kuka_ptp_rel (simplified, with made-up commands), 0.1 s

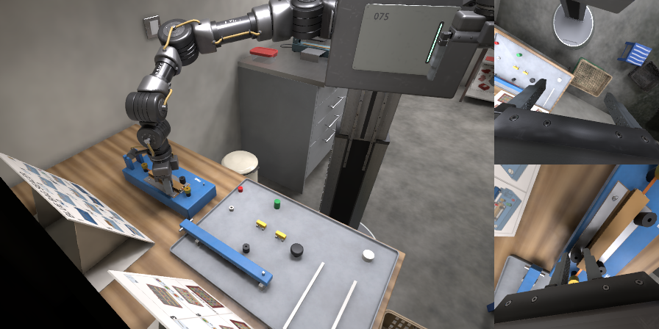R joints 74 69 -99 76 -65 0 -19, 442 -601 86, 0 0 -100, -89 -45 0, 26. L joints 137 20 -88 139 -64 41 -140, 296 112 466, 0 0 -100, 0 100 0, 110. Torso joints 887. Camera 991 -151 714, -73 -24 -64, -30 95 -2

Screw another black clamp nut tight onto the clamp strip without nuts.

R: PTP_REL {A1 0.56, A2 -0.13, A3 -1.09, A4 -0.08, A5 0.55, A6 0.33, A7 -11.70}
L: PTP_REL {A1 -0.02, A2 0.01, A3 -0.04, A4 -0.05, A5 -0.03, A6 -0.01, A7 -0.09}
